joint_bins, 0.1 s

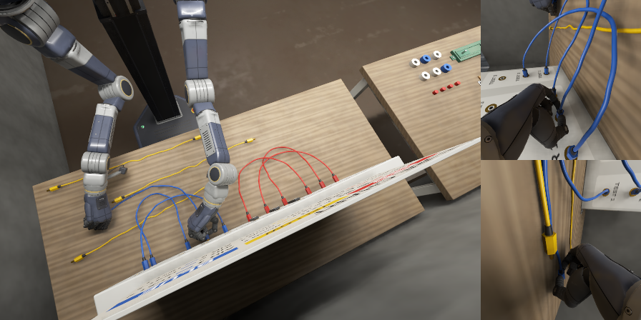R joints -52 19 72 89 -34 -40 -48, 539 -354 4, 15 -75 -64, 97 25 -6, 4, tips 17 33 107, 18 61 109, 6 43 74, -10 40 66, -21 39 60. L joints -15 52 13 39 34 -47 -119, 744 -1 71, 76 0 -65, 0 100 0, 2, tips 17 -35 106, 19 -59 108, 7 -45 62, -10 -43 56, -22 -42 51. Torso joints 573. Base. Camera 742 43 868, -24 20 -95, 39 92 9

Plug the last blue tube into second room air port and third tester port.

128 128 128 128 128 128 128 1 129 134 124 129 122 124 128 128 127 128 128 126 128 128 126 128 128 128 128 128 128 128 0 128 128 128 128 128 128 128 128 128 128 128 128 128 128 128 128 128 128 128
